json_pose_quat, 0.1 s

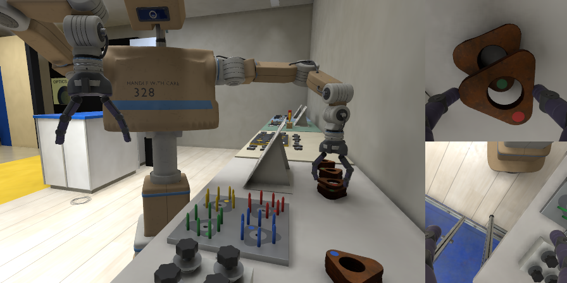R 375 -163 267, 0 0 -100, 0 100 0, 126, tips 0 -74 146, 0 74 147. L 258 582 68, 0 0 -100, 85 52 0, 85, tips 0 51 146, 0 -51 147. Base. Camera 984 -7 352, -96 21 -17, 21 98 0
{"right": {"position": [0.375, -0.163, 0.267], "rotation": [0.001, 0.000, -1.000, 0.001], "gripper": 0.126, "thumb": [0.000, -0.074, 0.146], "index": [0.000, 0.074, 0.147]}, "left": {"position": [0.258, 0.582, 0.068], "rotation": [0.000, 0.490, 0.872, 0.000], "gripper": 0.085, "thumb": [0.000, 0.051, 0.146], "index": [0.000, -0.051, 0.147]}, "base": [0.000, 0.000, 0.000]}

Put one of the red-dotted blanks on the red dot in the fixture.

{"right": {"position": [0.376, -0.163, 0.267], "rotation": [0.001, 0.000, -1.000, 0.000]}, "left": {"position": [0.290, 0.549, 0.078], "rotation": [0.000, 0.384, 0.923, 0.000], "gripper": 0.070, "thumb": [0.000, 0.031, 0.144], "index": [0.000, -0.021, 0.144]}}
